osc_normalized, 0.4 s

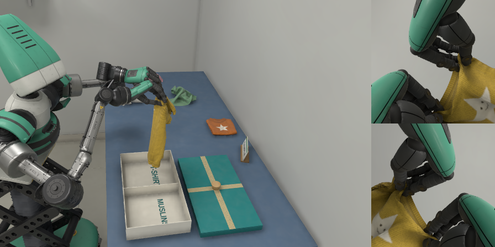R 564 -8 413, 78 16 -61, 38 65 66, 0, tips 15 38 124, 22 53 126, 4 52 127, -13 47 122, -28 49 110. L 542 83 411, 76 22 -62, -65 40 -65, 0, tips 15 -41 123, 23 -51 126, 3 -49 126, -13 -47 121, -27 -49 109. Base. Camera 647 -1101 990, 1 85 -52, 100 3 7

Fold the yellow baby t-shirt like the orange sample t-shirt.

[0.184, 0.049, -0.028, 0.055, -0.234, 0.001, 1.00, 0.000, 0.000, 0.000, 0.000, 0.000, 0.000, 0.000, 0.000, 0.000, 0.000, 0.000, 0.000, 0.000, 0.000, 0.000, 0.183, 0.050, -0.026, 0.073, -0.227, 0.015, 1.00, 0.000, 0.000, 0.000, 0.000, 0.000, 0.000, 0.000, 0.000, 0.000, 0.000, 0.000, 0.000, 0.000, 0.000, 0.000, 0.000, 0.000, 0.000]
